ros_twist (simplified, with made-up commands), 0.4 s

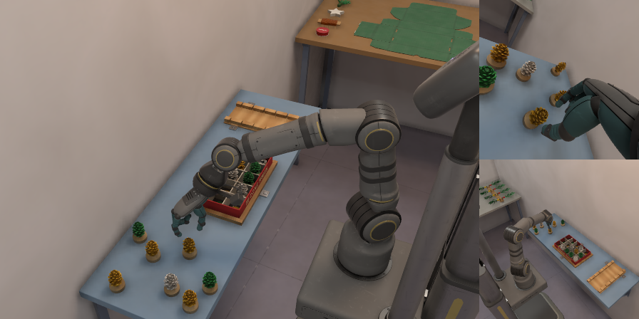R 440 213 81, 0 0 -100, 70 71 0, 23, tips 12 14 105, 13 63 106, 5 37 62. Base. Camera 13 876 966, 31 -69 -65, -91 -41 0

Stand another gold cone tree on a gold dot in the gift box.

twist: {linear: {x: 0.001, y: 0.005, z: -0.004}, angular: {x: 0.00, y: 0.00, z: 0.00}}
gripper: {position: 0.023}
thumb: {thumb_x: 0.000, thumb_y: 0.000, thumb_z: 0.000}
index: {index_x: 0.000, index_y: 0.000, index_z: 0.000}
middle: {middle_x: 0.000, middle_y: 0.000, middle_z: 0.000}
cmd_vel: {linear: {x: 0.000, y: 0.000}, angular: {z: 0.000}}
